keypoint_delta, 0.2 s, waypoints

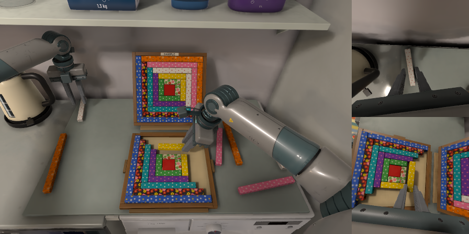R 50 574 452, -29 94 19, 4 -18 98, 21. L -406 576 685, 0 100 0, 98 0 21, 33. Base. Camera 1492, 2 70 72, 100 -2 0

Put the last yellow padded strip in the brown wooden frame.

R499510501501497510500501489 L501500500 B500500500
